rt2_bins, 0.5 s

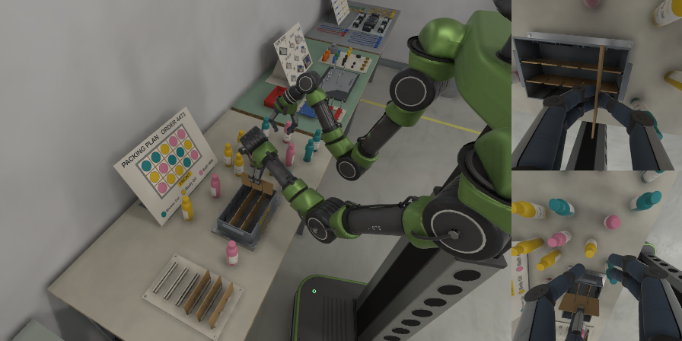R 441 -422 248, 0 0 -100, -100 -6 0, 34, tips 0 -26 145, 12 25 147, -12 25 147. L 505 -208 153, 2 10 -99, -28 -95 -10, 0, tips 0 8 144, 12 -7 146, -12 -7 146. Base. Camera 411 588 1018, 9 -70 -71, -98 -17 4

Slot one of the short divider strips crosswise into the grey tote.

0 128 128 128 128 128 128 186 128 128 128 128 128 128 128 128 128 126 128 115 125 117 127 255 128 128 128 128 128 128 128 128 128 128 128 128
